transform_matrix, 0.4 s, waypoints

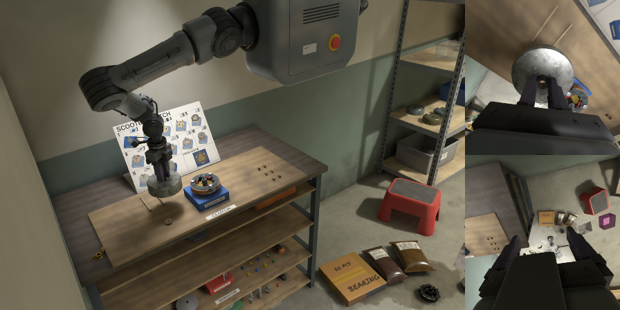R 453 -486 380, 0 0 -100, 0 -100 0, 94. L 281 399 168, 0 0 -100, 50 -87 0, 26. Base. Camera -834 756 899, 74 -44 -50, -54 -84 -7
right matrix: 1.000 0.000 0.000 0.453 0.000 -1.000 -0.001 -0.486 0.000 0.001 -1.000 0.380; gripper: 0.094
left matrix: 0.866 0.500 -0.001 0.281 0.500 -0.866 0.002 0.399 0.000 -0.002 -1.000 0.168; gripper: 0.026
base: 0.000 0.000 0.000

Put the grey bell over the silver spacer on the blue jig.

right matrix: 1.000 0.000 0.000 0.453 0.000 -1.000 0.000 -0.485 0.000 0.000 -1.000 0.380
left matrix: 0.867 0.498 -0.003 0.256 0.498 -0.867 -0.003 0.269 -0.004 0.001 -1.000 0.194; gripper: 0.000
